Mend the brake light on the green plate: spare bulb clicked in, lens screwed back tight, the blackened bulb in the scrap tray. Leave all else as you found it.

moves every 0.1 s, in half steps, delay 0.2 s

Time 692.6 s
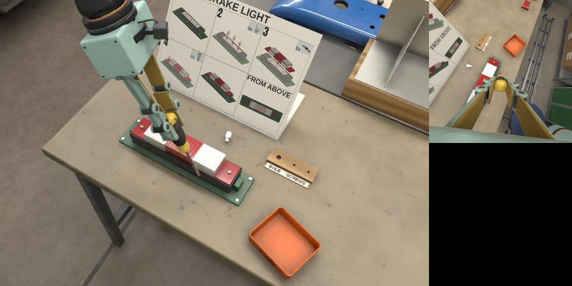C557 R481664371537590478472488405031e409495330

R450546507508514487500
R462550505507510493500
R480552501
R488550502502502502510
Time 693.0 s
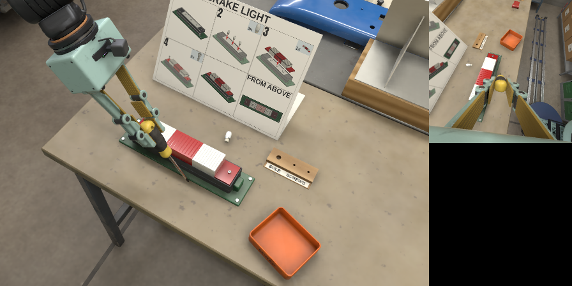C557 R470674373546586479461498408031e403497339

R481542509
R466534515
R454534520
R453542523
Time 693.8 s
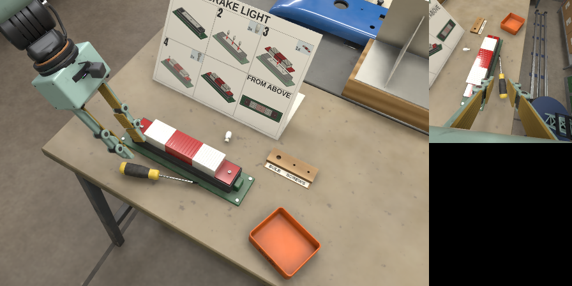C557 R456693378546586479459500409037e400508357

R471558512
R477556511
R483548508
R487540506
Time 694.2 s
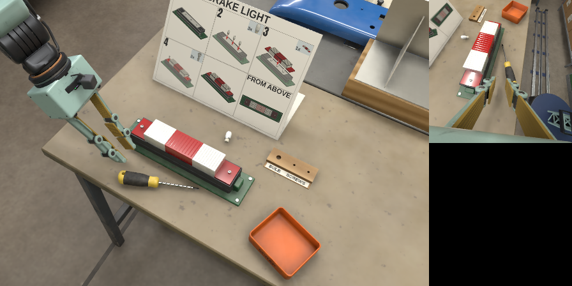C557 R449705381546586478459500409031e398517368

R492528503502500502500
R496518503
R498510500
R498506500502500502515
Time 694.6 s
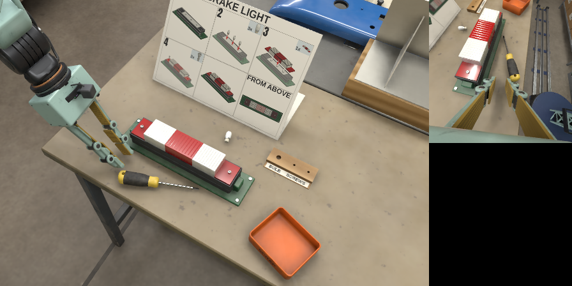C557 R446713382546586479458500409031e398524375

hold
hold
hold
hold
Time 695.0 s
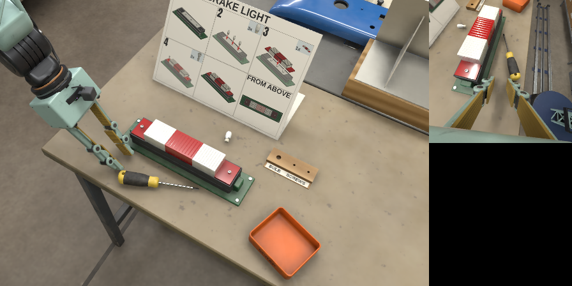C557 R446714382546587479458500409044e399525376

hold
R498474502
R494448503
R494430503
R503432504498500500524
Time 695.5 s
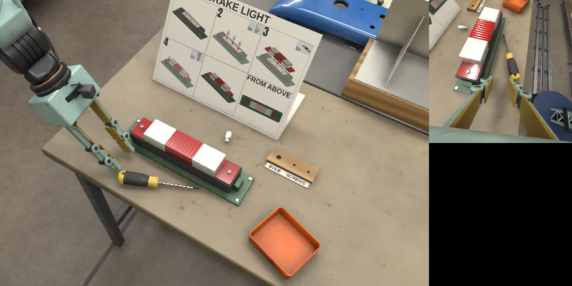C557 R446710383546587480459501409046e398524374

R529436504498502500500
R555442503498506500500
R581450503498508500500
R594454505500508498500
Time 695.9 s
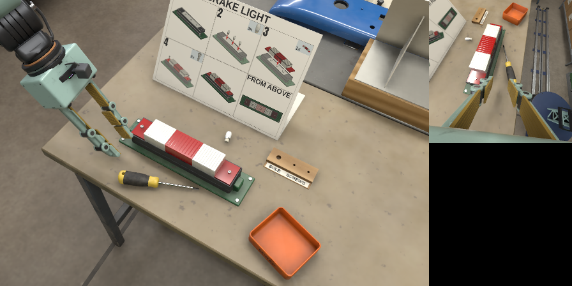C557 R449696384545587480458501409052e396513364

R600462506500508498500
R602468506500508498500
R594478505500506498500
R579488503499504496500
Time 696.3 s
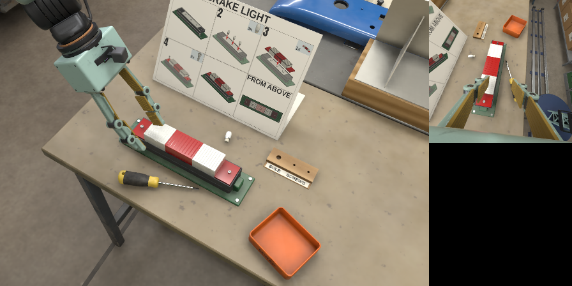C557 R468687385543587476452499412070e405509355

R557498504499504494500
R539502505
R518502502
hold
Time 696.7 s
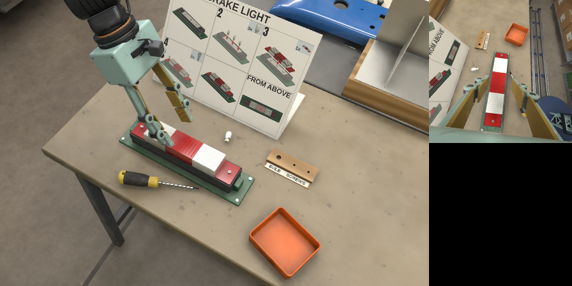C557 R483685386541587474449499414070e414511353

R500500500
hold
hold
hold
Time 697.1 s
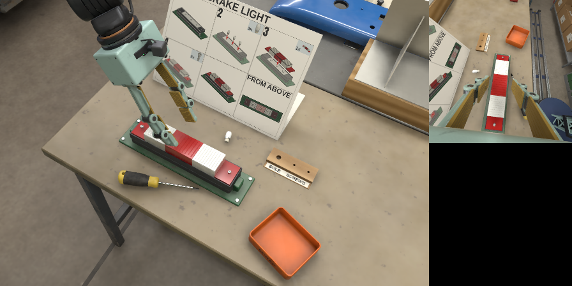C557 R485685386543587474449500414070e415512353

hold
R504524497500500500496
R508548497
R510560497
R506552497
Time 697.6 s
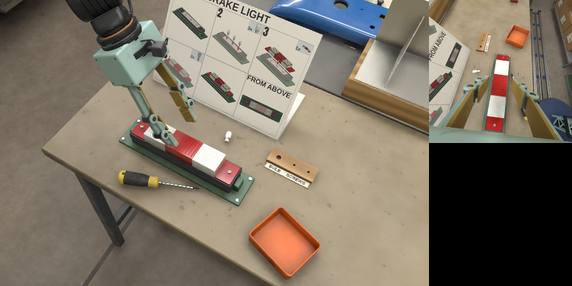C557 R485686386543587474449500414070e416513354

R502544498
R500538500
R498524500
R500510502
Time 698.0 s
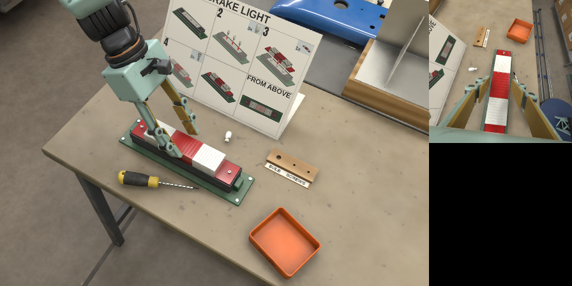C557 R487698385543586474449499414066e421520360

R500502500
hold
R500500500502500500485
hold
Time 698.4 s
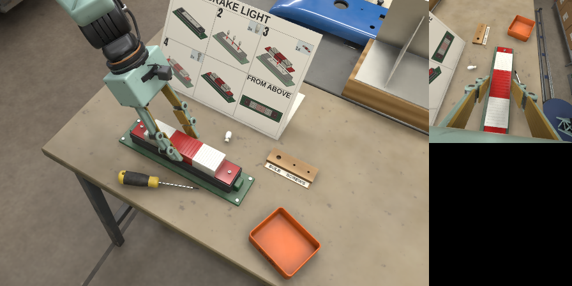C557 R487701385543586474449500414066e422523362

hold
hold
hold
R500500500500500500494
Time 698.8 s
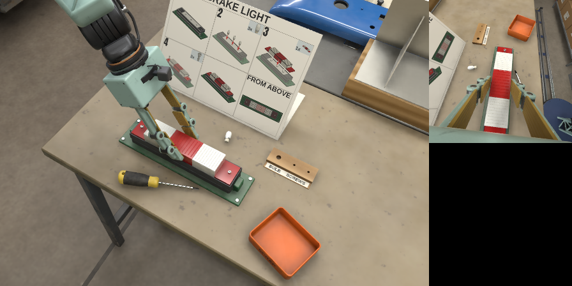C557 R487701385543587475449500414055e422522362

hold
hold
R500498500
R500492500
R500488500
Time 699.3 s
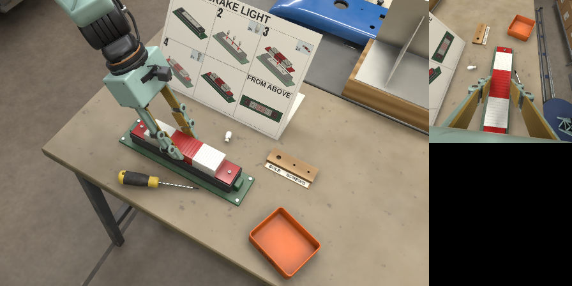C557 R487701385543587475449500414054e422522362

R500488500
R500492500
hold
hold
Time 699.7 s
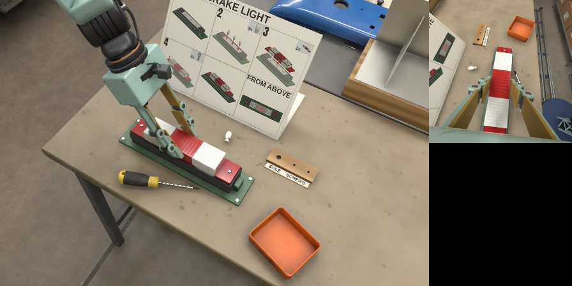C557 R486699385543587475449501414054e421521360

hold
R500474502
R499450504
R492444513
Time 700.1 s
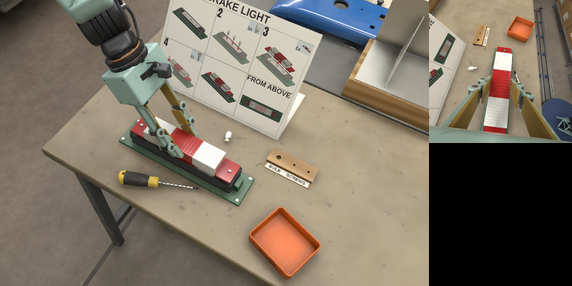C557 R487699385543587475449500414054e421521360

R486462530
R473486556
R464506578
R460522588
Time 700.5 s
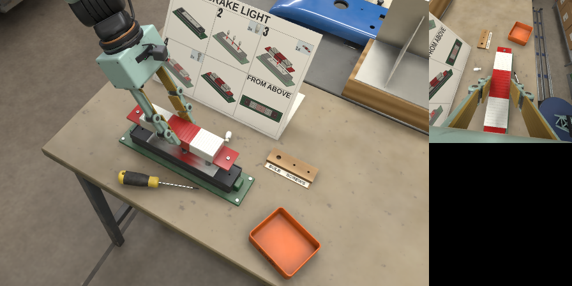C557 R484689389543587475449501414054e417515356

R460530588
R461534584
R463540582
R464546578
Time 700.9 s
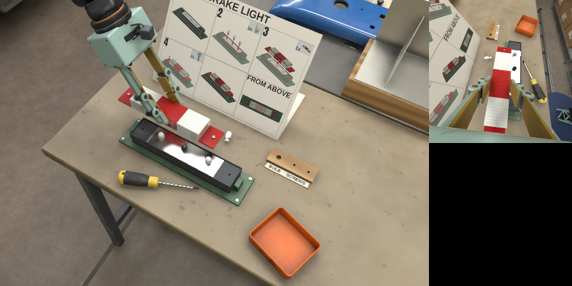C557 R476693408543586473448499414054e411522368

R467548571
R477550550
R486548530
R496544513
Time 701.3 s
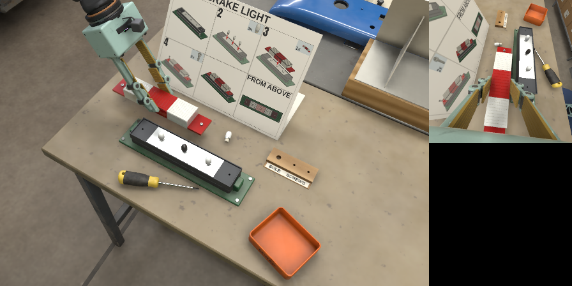C557 R468703423543586473448499414054e406533380

R500536502
R502524498
R500510498500500502512
R500502500
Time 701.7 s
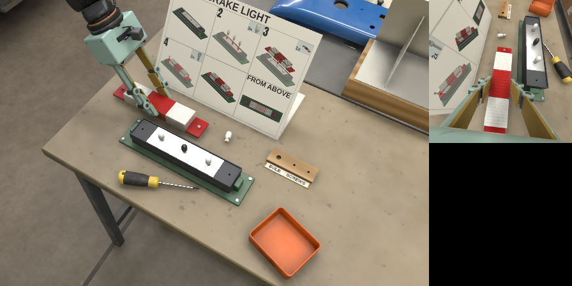C557 R467712426543586474449500414054e406541386

hold
hold
hold
hold
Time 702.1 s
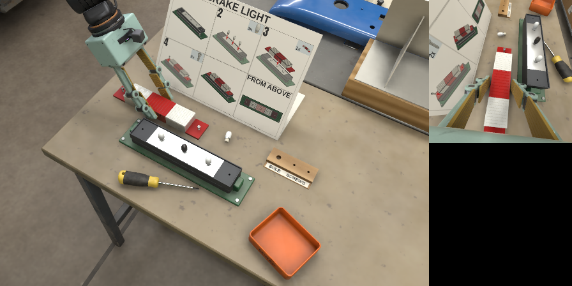C557 R467712426543587474449500414066e407541386

R500468500
R501434496500500500464
R509418477
R524430454500500500500
R538442424
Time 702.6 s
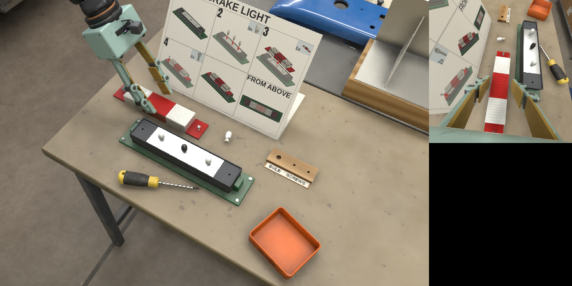C557 R467703425543587475449500414066e406537383

R545448403
R550458392
R552466392
R547478403
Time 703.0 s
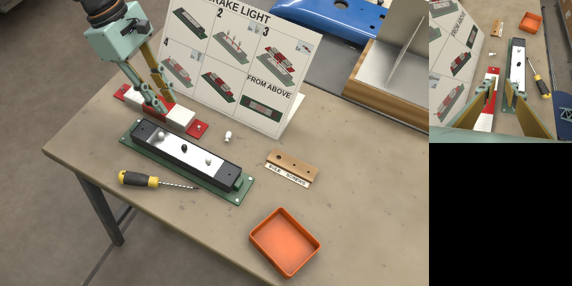C557 R476691408543587476449501414030e409523370

R539490418
R528500440
R519504459
R509506481
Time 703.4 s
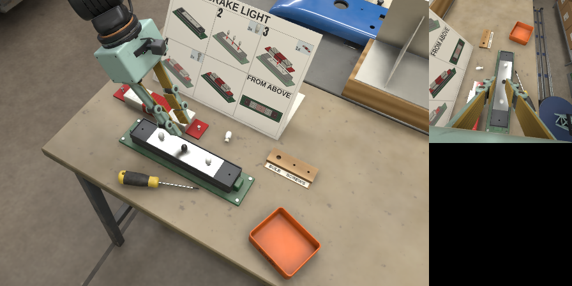C557 R485688389543587476449501414030e415514356

hold
R500500500
hold
hold
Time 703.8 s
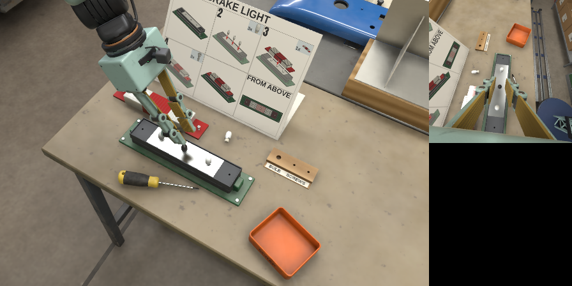C557 R487688385543587475449500414030e418514354

hold
hold
R502520500500500500497
R506540497
R506548497
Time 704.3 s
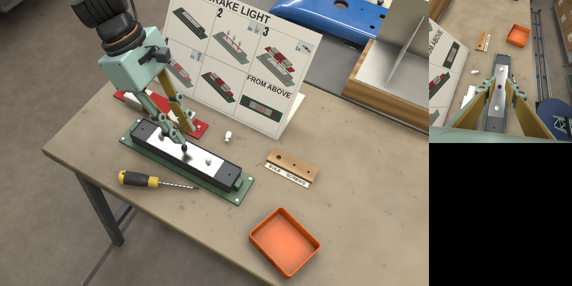C557 R487688385543587474449500414030e417514355

R502540498
R500532500
R500530500
R500520500
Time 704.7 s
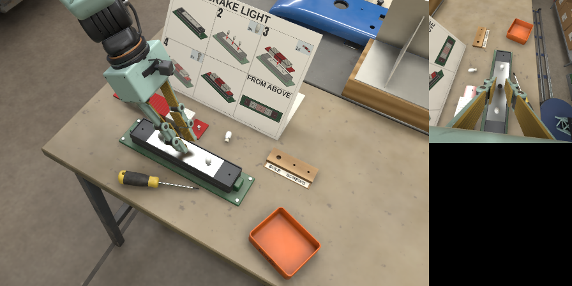C557 R487698385543587474448500414027e421520359

R500510500
hold
hold
hold
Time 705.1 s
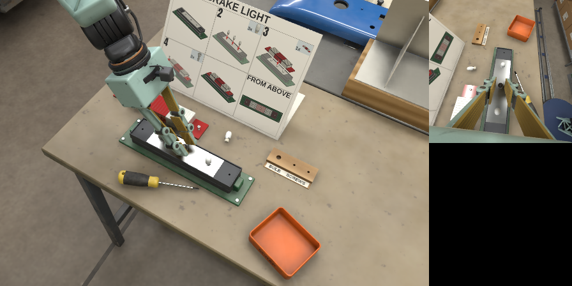C557 R487701385543587474449500414027e423523362

R500500500500500500482
hold
hold
hold
hold
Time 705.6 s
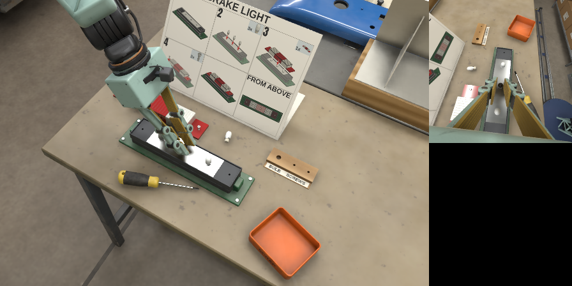C557 R487701384543587474449500414016e423523362

R500500502500500500494
hold
hold
R500488500
